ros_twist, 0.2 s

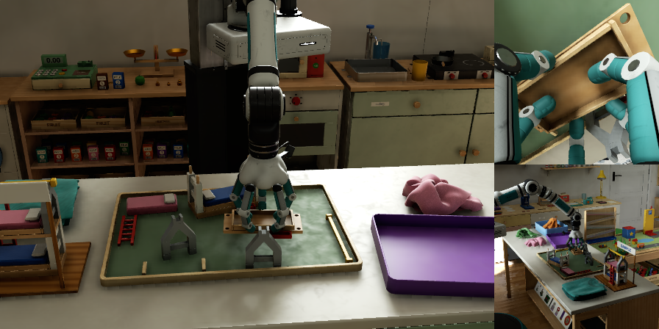R 673 -256 78, 0 0 -100, 91 -41 0, 70, tips 0 -46 147, 30 -10 143, 24 34 146, -24 34 146, -30 -10 144. Base. Camera 1607 -716 703, -82 37 -43, 41 91 0

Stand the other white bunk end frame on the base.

twist: {linear: {x: -0.018, y: -0.003, z: 0.150}, angular: {x: 0.00, y: -0.01, z: 0.07}}
gripper: {position: 0.056}
thumb: {thumb_x: 0.000, thumb_y: 0.000, thumb_z: 0.000}
index: {index_x: 0.000, index_y: 0.000, index_z: 0.000}
middle: {middle_x: 0.005, middle_y: -0.004, middle_z: 0.000}
ring: {ring_x: 0.000, ring_y: 0.000, ring_z: 0.000}
little: {little_x: 0.000, little_y: 0.000, little_z: 0.000}
cmd_vel: {linear: {x: 0.000, y: 0.000}, angular: {z: 0.00}}
